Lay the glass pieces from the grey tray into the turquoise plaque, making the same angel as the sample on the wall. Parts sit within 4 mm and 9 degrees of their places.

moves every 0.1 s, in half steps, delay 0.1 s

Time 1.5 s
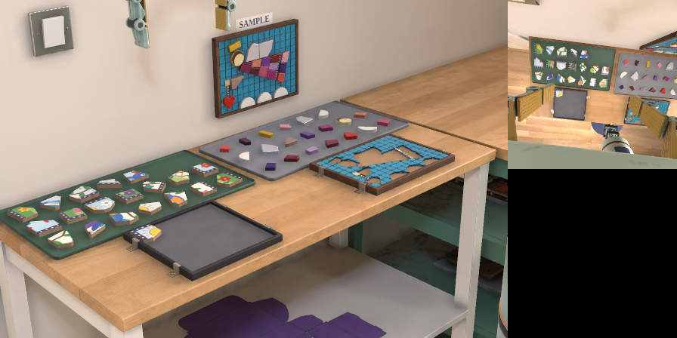C524 R465604643500600500577500564176e559462600

hold
R500504500
R500514500e500514500
R500528500e502530499
R500542500e500542500
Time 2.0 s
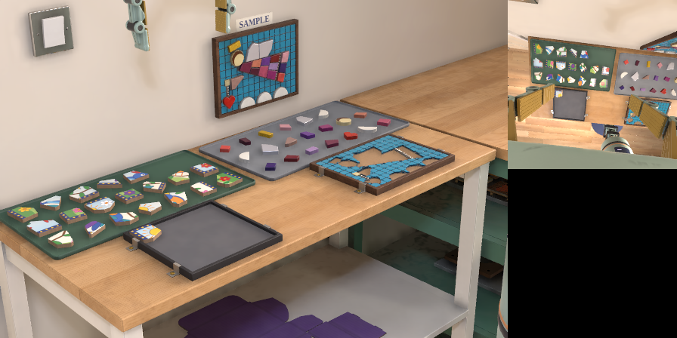C524 R465607643500600500577500564176e559465601

R500550500e498544501
R500550500e498544501
R500548500e498544501
R500544500e500542500
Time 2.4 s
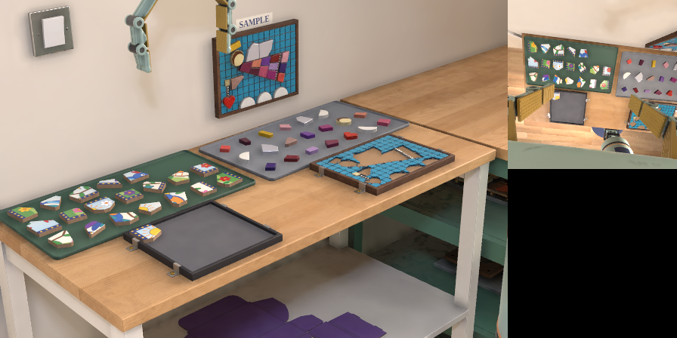C524 R465616643500600500577500564176e558472601

R500542500e500540500
R500538500e502540499
R500540500e502542499
R500542500e500544500
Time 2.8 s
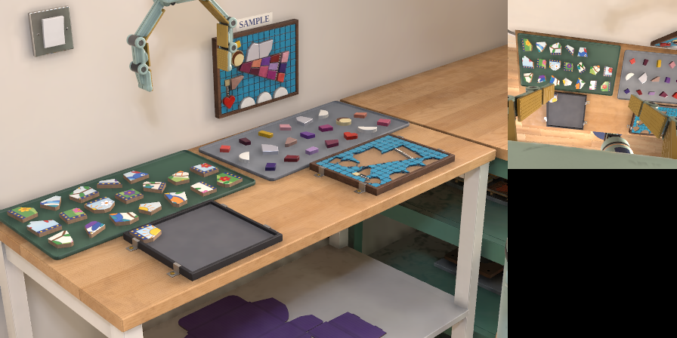C524 R465626643500600500577500564176e558483601

R500542500e500542500
R500540500e500540500
R500536500e502540499
R500526500e506536498
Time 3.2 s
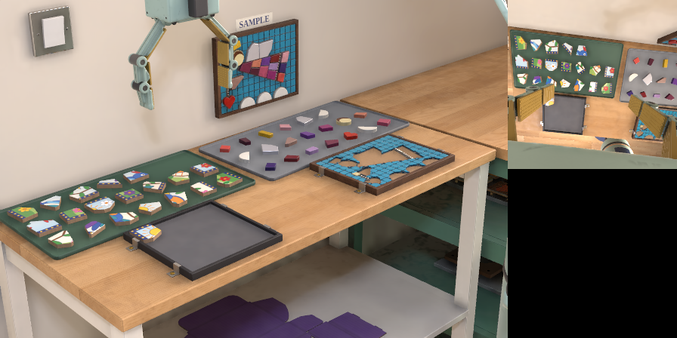C524 R465635643500600500577500564176e559492601

R500512500
hold
hold
hold
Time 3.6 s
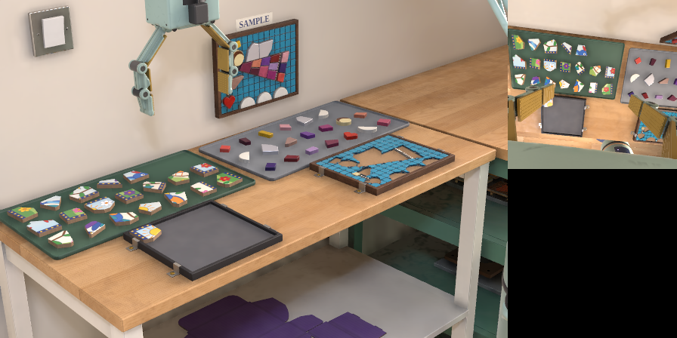C524 R465636643500600500577500564176e559495600

hold
R507506510500506500460
R515512521500512500460
R526522538500518500460
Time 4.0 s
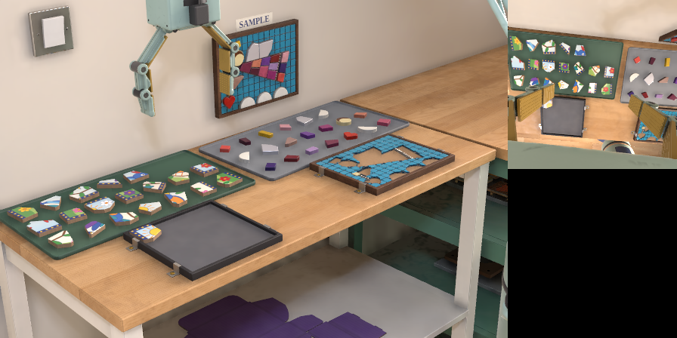C524 R466638645500600500580500561176e559495602

R537530550500526500500
R544540564500534500500
R551546570500536500500
R550550572503536501460
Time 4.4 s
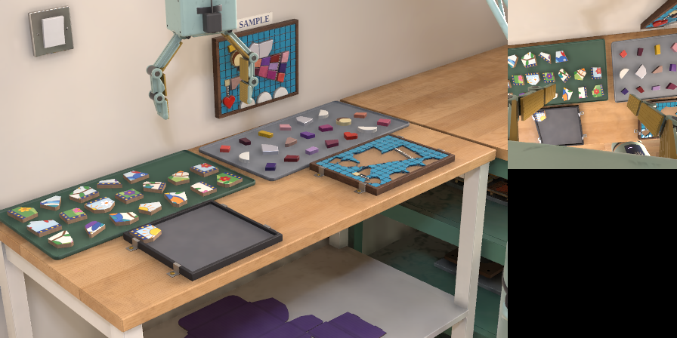C524 R475646658500600499591501540158e561496609

R551552570502536499460
R549558568503536498460
R546562566503534498460
R539560553504528499460
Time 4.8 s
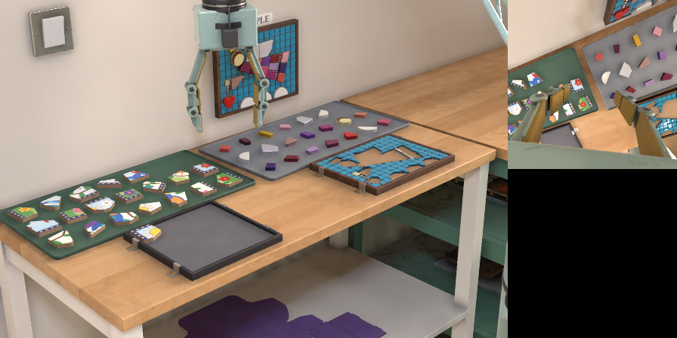C524 R486658672500600499599500515100e561500620

R530558543504522499460
R521548527503514501460
R513540518502508499464
R506526508502504499500
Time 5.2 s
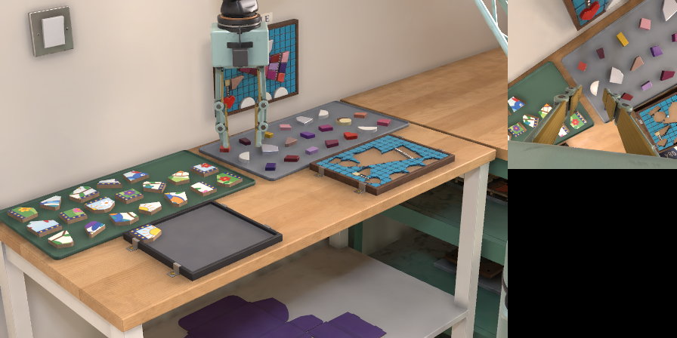C524 R491669679500600499600500502042e559504627

R501516504
R501508502503502501500
hold
hold
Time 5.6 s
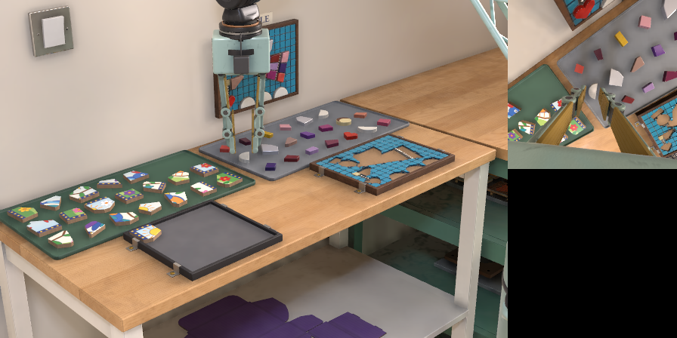C524 R491671680500600500600500501035e558505627

hold
R502508499
R502514499
R500516500
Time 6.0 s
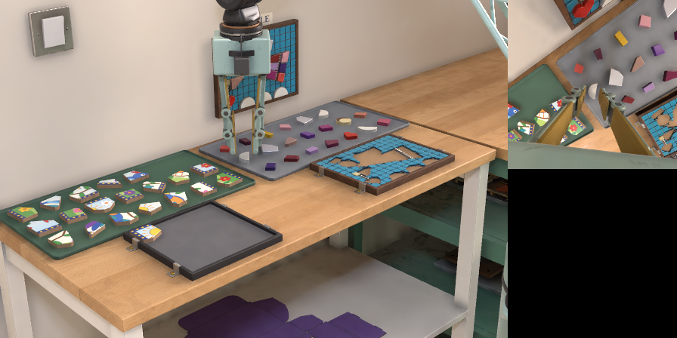C524 R491672680500600500600500501035e558505627

R500514500
R500512500
R500508500
R500504500
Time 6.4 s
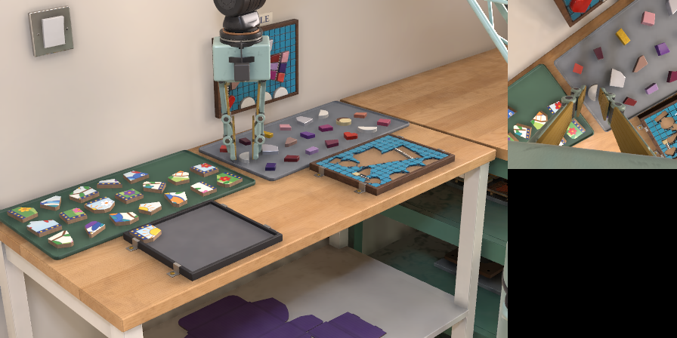C524 R491675680500600500600500501035e557506628

R500500500500500500483
R500500500
hold
hold
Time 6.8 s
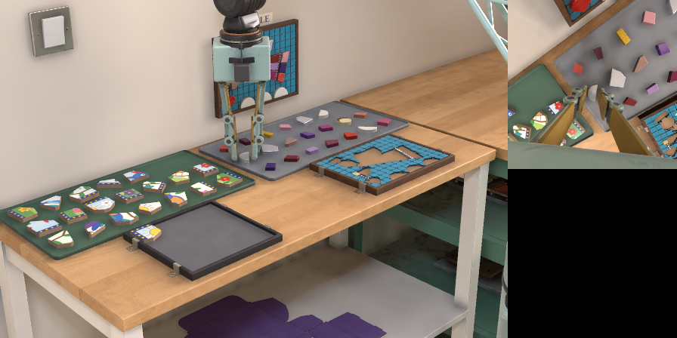C524 R491675680500600500600500501022e556506629

hold
hold
R502488499
R506474498
R526460489500508500500
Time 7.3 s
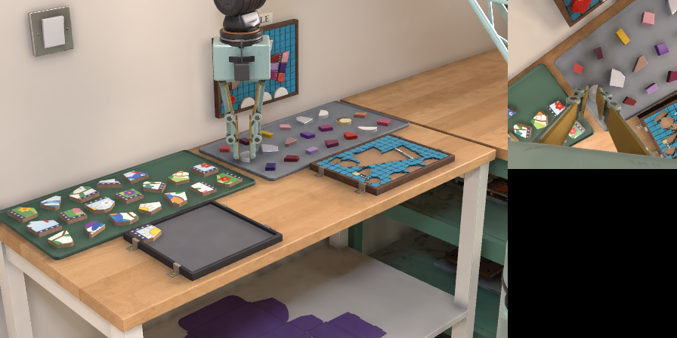C524 R492674679500600500600500501021e557506628

R550456480500516500500
R574464470500524500500
R593478465499528498500
R599492463498530497500
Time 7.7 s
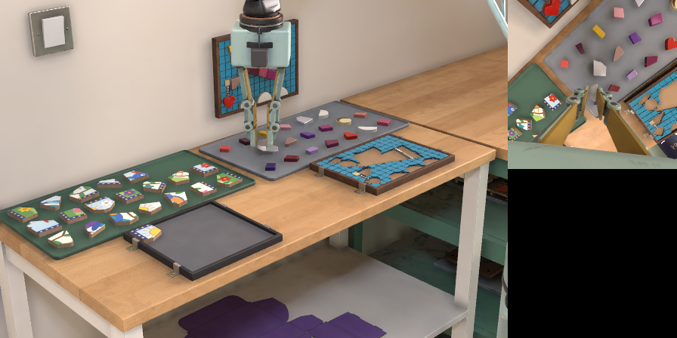C524 R504666675498600501599502487021e567498622

R598496462497530495500
R596500463497530495500
R598500462497530495500
R599500461498530497500
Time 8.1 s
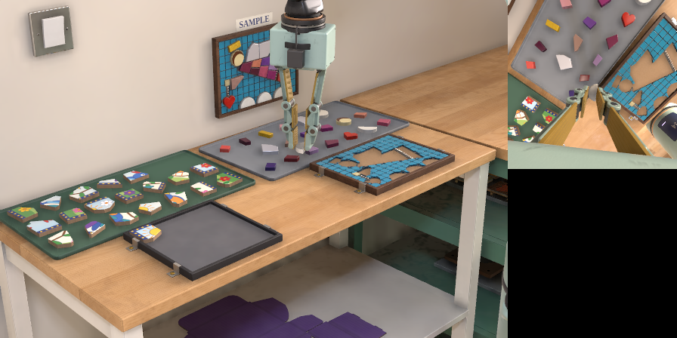C524 R525665666498600500594502465021e580490616

R599500461499530496500
R598500462499530496500
R597500464499530496500
R599500463497530495500
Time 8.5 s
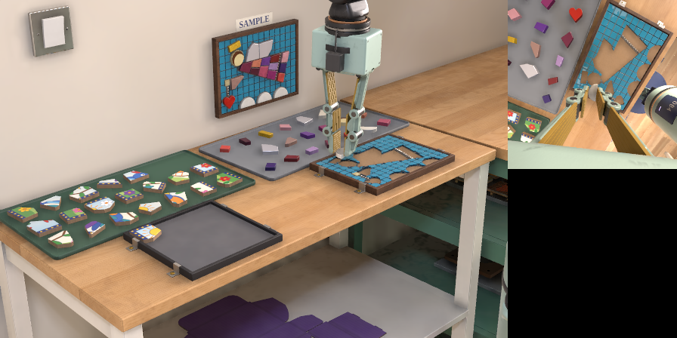C524 R548665657498600501582502443021e595482608

R596502463497530495500
R585512468499526496500
R568520472499522496500
R546522483498516494500
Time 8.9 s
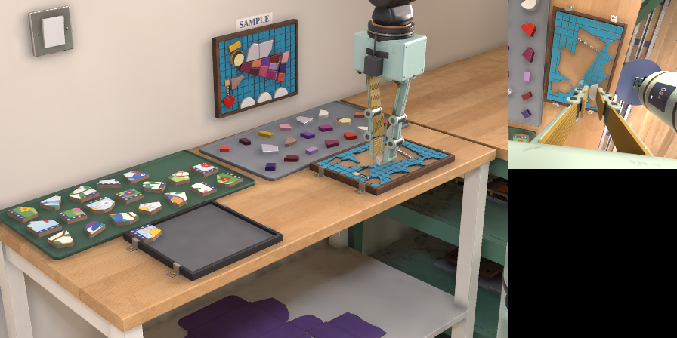C524 R567667650498600501569502428021e604479605

R529520490498508494500
R512514496
R503504498499502498500
hold
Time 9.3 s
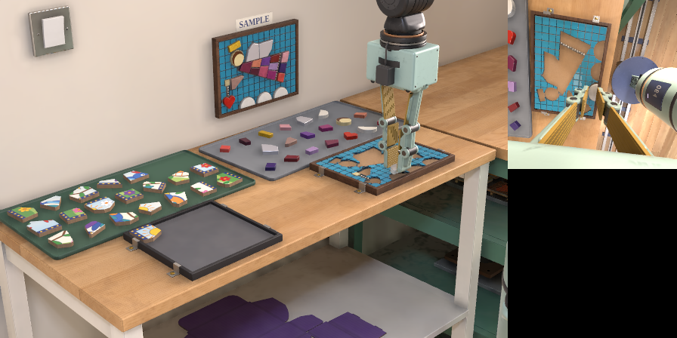C524 R570670648500600500566500425021e603480607

R500500500500500500500
hold
hold
R500504500
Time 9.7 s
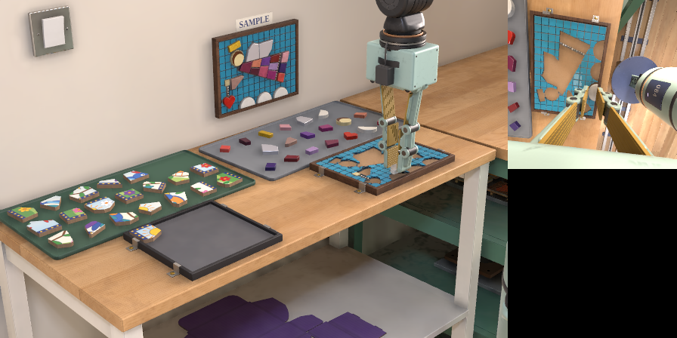C524 R570670648500600500566500425021e603480607

R500510500
R500514500
R500514500
R500510500
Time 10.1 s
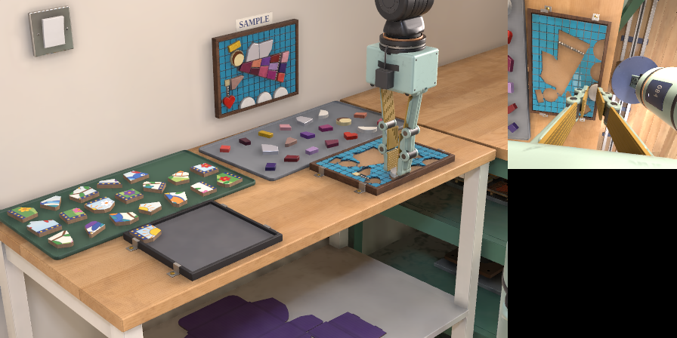C524 R570673648500600500566500425021e601481609

R500506500
hold
hold
hold
R500500500500502500510
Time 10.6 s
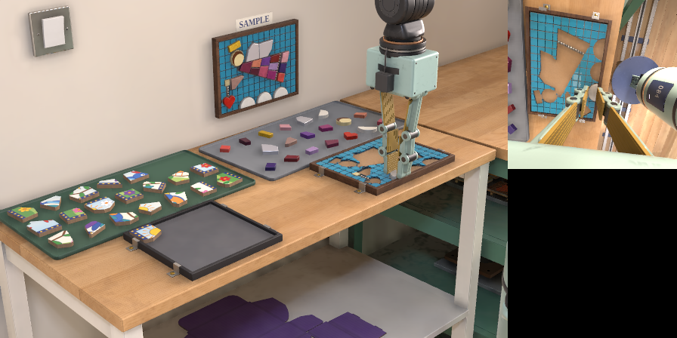C524 R570673648500600500566500425021e601481610

R500500500500502500505
hold
hold
hold
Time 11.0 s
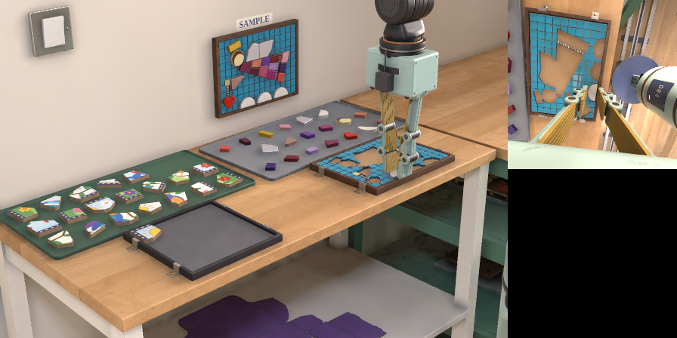C524 R570673648500600500565500424027e601481610

hold
R499488503
R497474507500498500509
R491466528500494500500
R483470556500488500500
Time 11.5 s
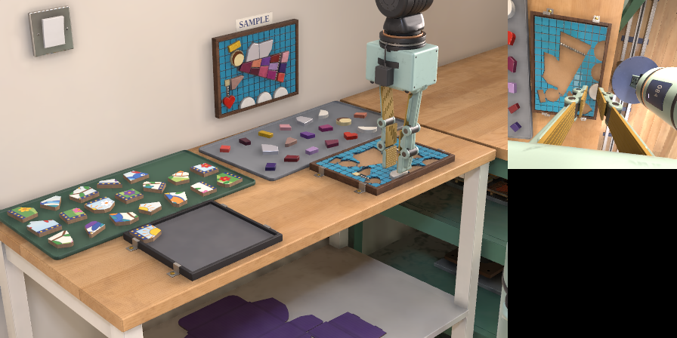C524 R570669651500600500567500426032e604480607

R473478584500484500500
R470486601500482500500
R467496610502480499500
R467498610502480499500
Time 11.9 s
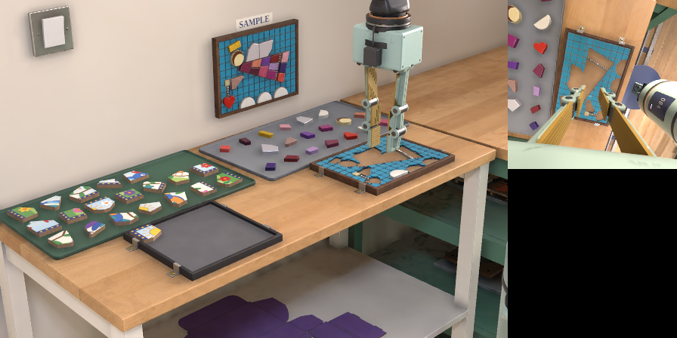C524 R564665671500600499576499435036e601483616

R466500609503480501500
R467502610504480502500
R469502609506478501500
R467502610506478501500
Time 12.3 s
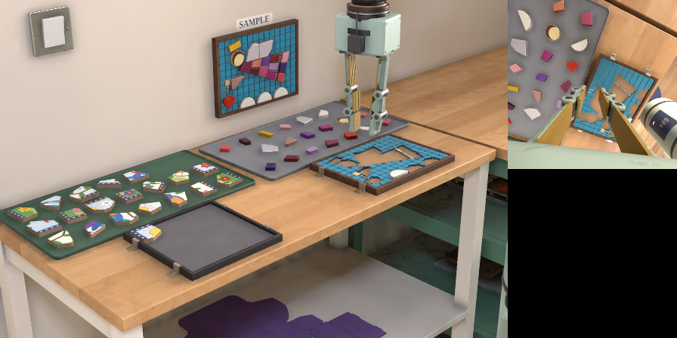C524 R557665694500600498585499448036e596490631

R466502609504480499500
R466504609506480501500
R466504609506480501500
R469502609506480501500
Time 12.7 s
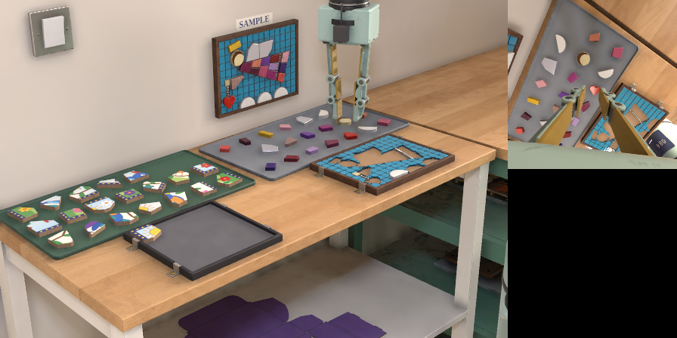C524 R550665714500600498591499459036e592496641

R467502610504480502500
R466504606504480502500
R470516594506482501500
R476528578506486501500
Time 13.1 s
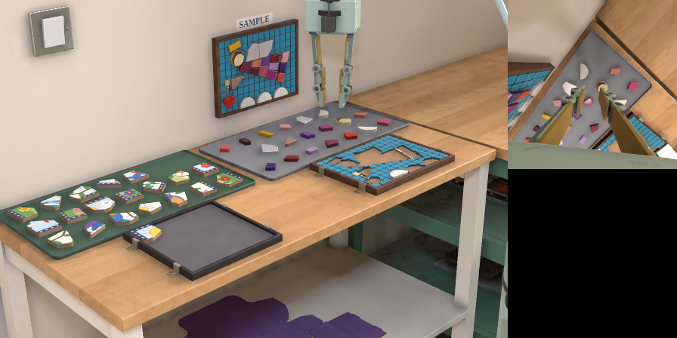C524 R543666739501600498597499475036e586509658

R484530555506490501500
R490526534506494501500
R496516515
hold
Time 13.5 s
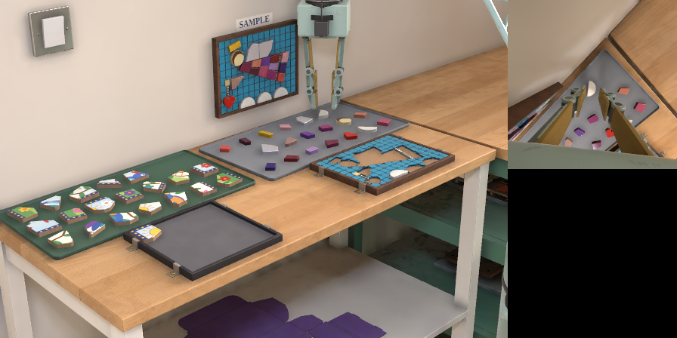C524 R541671747500600499598500480036e584515664

R500500500
R497502499500500500500
hold
hold
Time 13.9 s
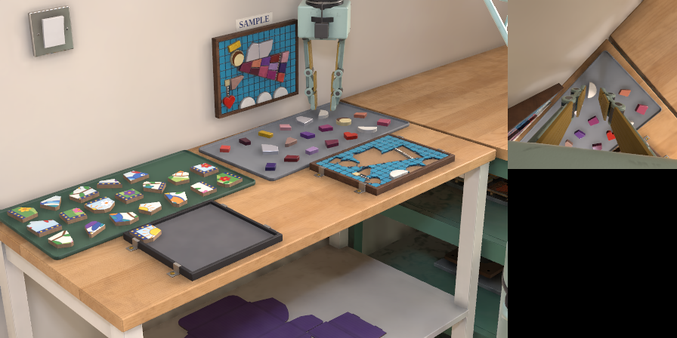C524 R541671747500600500598500480036e584515664

R500506500
R500512500
R500516500
R502514499
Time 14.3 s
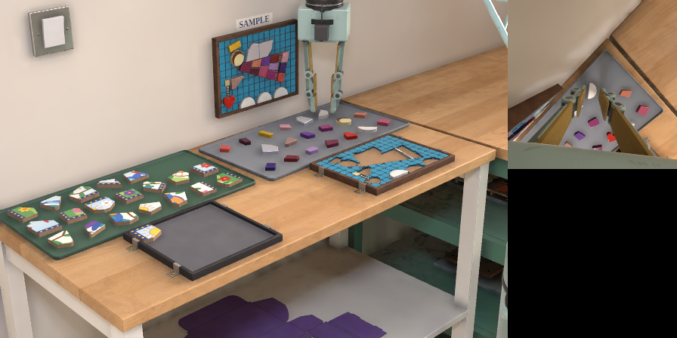C524 R540673747500600500598500480036e583516665

R500512500
R500508500
hold
R500500500500498500483
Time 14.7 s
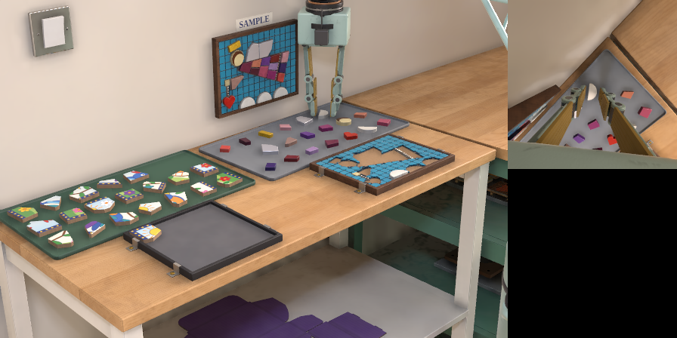C524 R541675747500600500598500480036e583517666

hold
hold
hold
hold
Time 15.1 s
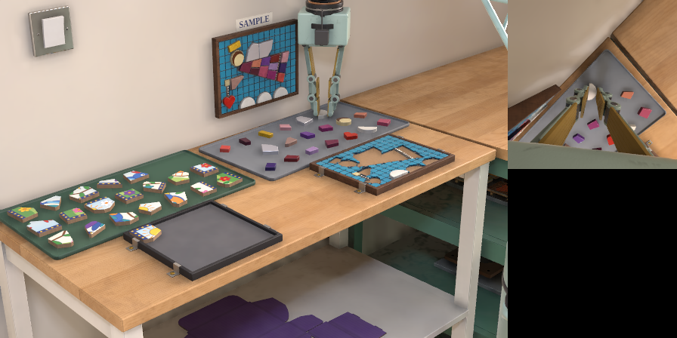C524 R541675747500600500598500481021e583517666

hold
R502488496500500500496
R508474490500496500500
R514458471501478502500
R522456451500460500500
R532464427499442498500
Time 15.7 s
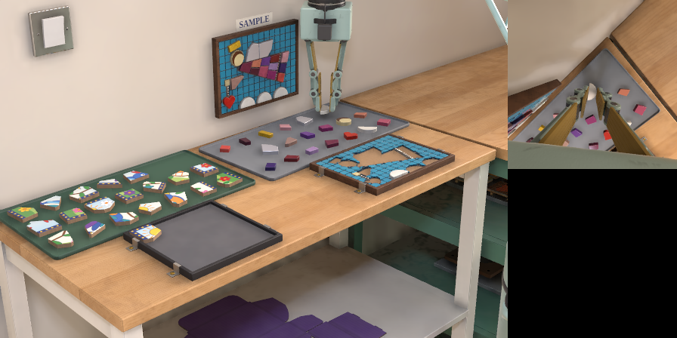C524 R543669743499600501600501492021e587510659

R539480412497430499500
R542492403496424498500
R545496400496422498500
R544500402496422498500
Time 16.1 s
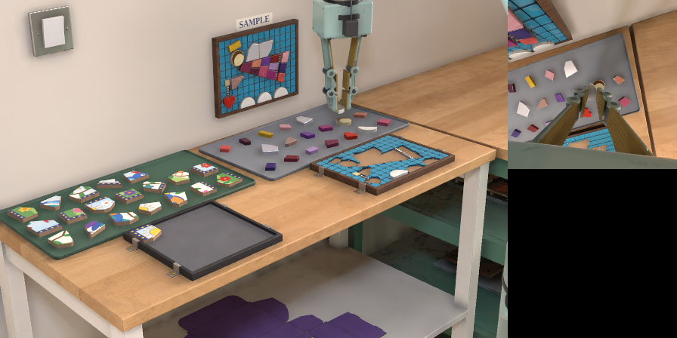C524 R550665727499600502593500536021e591501649

R544500402496424498500
R544500402495424496500
R544498402495422496500
R544500402496422498500
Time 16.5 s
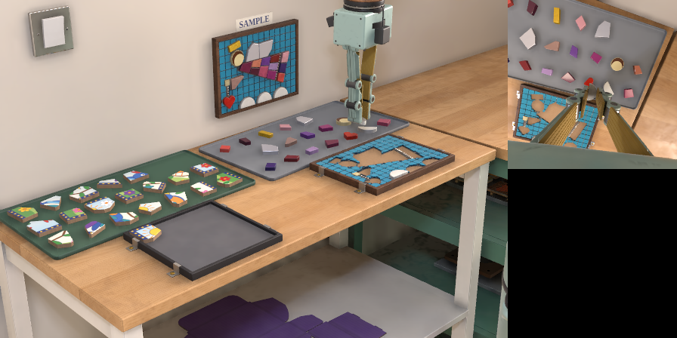C524 R559665706499600502558499581021e597492636

R544500402496424498500
R544500402496424498500
R544500402495422496500
R545500403496422498500
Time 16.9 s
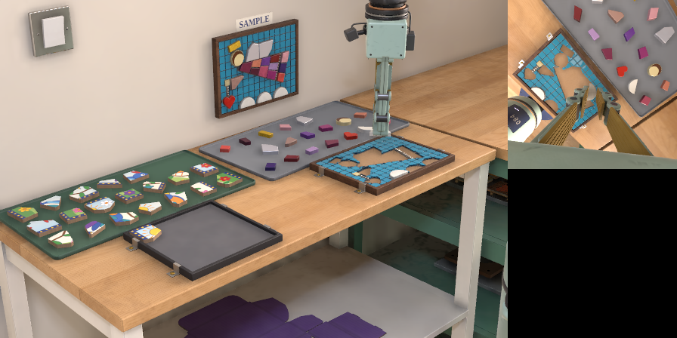C524 R570665682499600502496498600021e605484620

R543502404496426498500
R538510415496434498500
R530518431496446498500
R521522454496462498500
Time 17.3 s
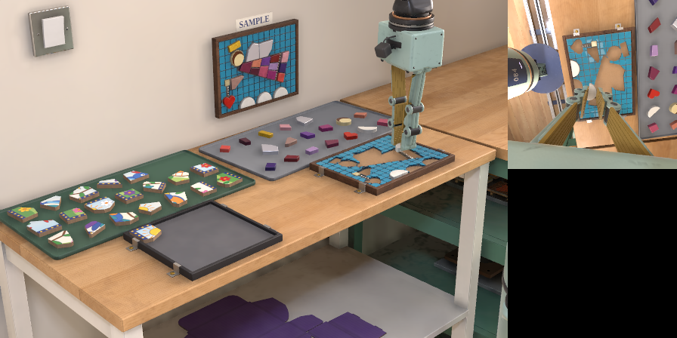C524 R577666665499600502451498587021e609480611

R514520471496478498500
R505514487496490498500
R501504497
hold
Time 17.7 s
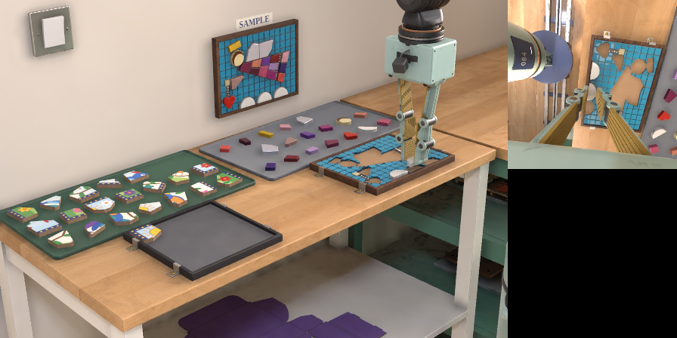C524 R581670657500600500434500575021e608480611

hold
R500506500501500502500
R500510500
R500514500
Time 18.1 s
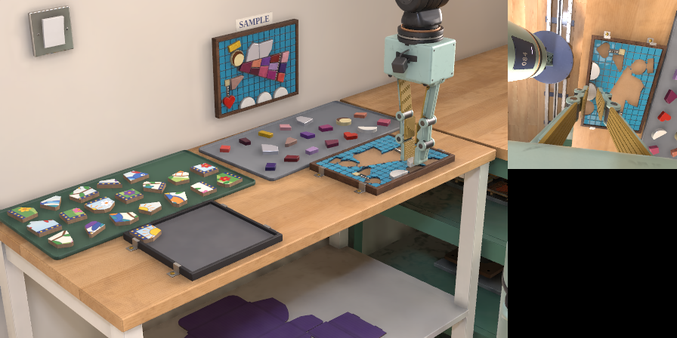C524 R581671657500600500434500575021e608481612

R500512500
R500510500
R500506500
hold
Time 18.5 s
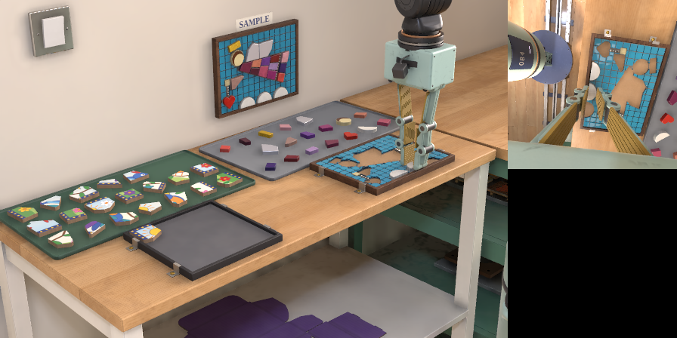C524 R581673657500600500434500575021e606482615

hold
hold
R502500499500498500510
R502500499500498500505
R500500500
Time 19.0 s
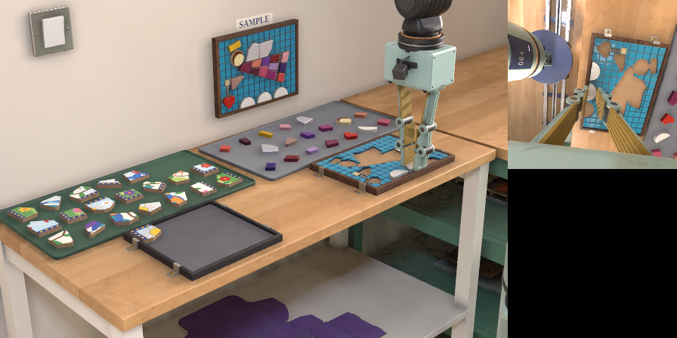C524 R581673657500600500434500575021e606482615

hold
hold
hold
R499488503500502500500
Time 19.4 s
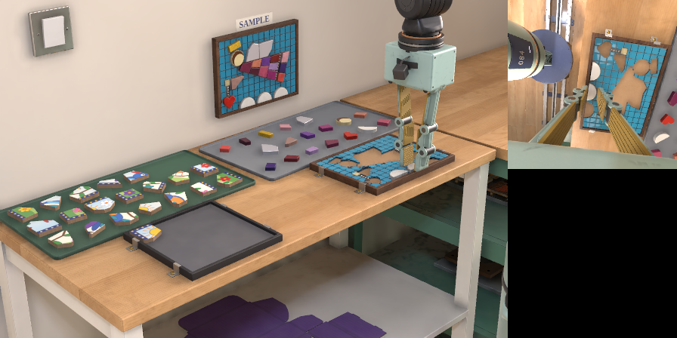C524 R581673657500600500434500575027e606482615

R498474508500504500509
R494466526500510500500
R485468552500520500500
R477478579499530498500
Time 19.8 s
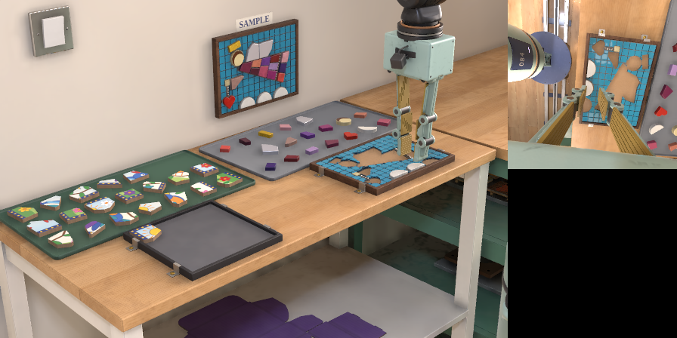C524 R580668661500600500438499578036e609480611

R474486596499536498500
R472496604500538500500
R472498604503540501500
R472502604503540501500
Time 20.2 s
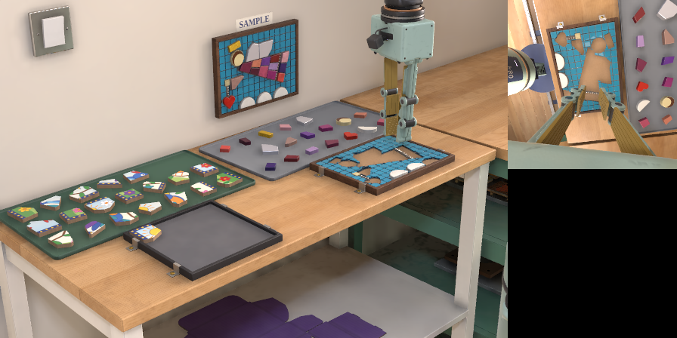C524 R574665684500600498465501593036e606485623

R471502605504540499500
R472502604504540499500
R472504600504538499500
R475516590504534499500
